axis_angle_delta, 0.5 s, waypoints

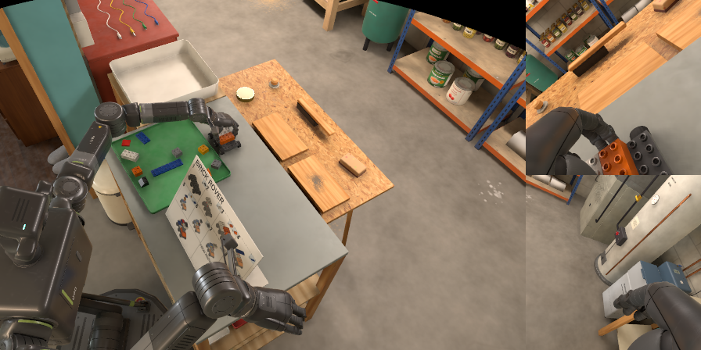R 602 -174 446, 0 0 -100, 100 0 0, 96, tips 15 -12 123, 21 106 124, 4 106 125, -13 107 122, -28 104 102. L 480 667 50, 2 0 -100, -86 -51 -1, 57, tips 15 -11 124, 23 -83 125, 6 -83 125, -10 -43 56, -22 -42 51. Base. Camera 531 -422 1298, 6 58 -81, 100 -3 6

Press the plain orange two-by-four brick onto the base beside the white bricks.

right position: 0.2 0.3 0.0; rotation: -0.97 0.24 -0.05 0.1
left position: -0.1 0.1 -0.1; rotation: -0.19 0.98 -0.05 0.9; gripper: 4.2; thumb: 0.4 -4.8 -1.6; index: -0.2 2.5 -0.4; middle: -0.1 2.4 -0.6; ring: 0.0 0.1 0.0; little: 0.0 0.0 0.0
base: 0.0 0.0 0.0
